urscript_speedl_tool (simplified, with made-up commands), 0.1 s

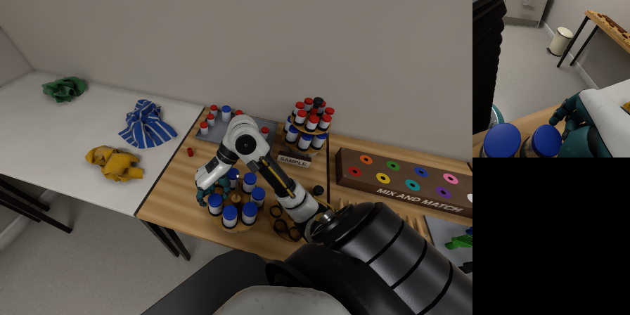R -47 517 260, 8 98 -19, -92 0 -40, 31, tips 15 15 124, 15 79 126, 7 43 70, -10 40 60, -21 39 55. Base. Head -37 48. Camera 630, 3 78 63, 100 -3 0

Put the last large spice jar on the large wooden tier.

speedl(in_tool([-0.018, -0.002, -0.028, -0.10, 0.10, 0.47]), a=5)
rq_move(173)
set_thumb([0.000, 0.000, 0.000])
set_index([0.000, 0.000, 0.000])
set_middle([0.000, 0.000, 0.000])
set_ring([0.000, 0.000, 0.000])
set_little([0.000, 0.000, 0.000])
set_base([0.000, 0.000, 0.00])
set_head([0.00, 0.00])
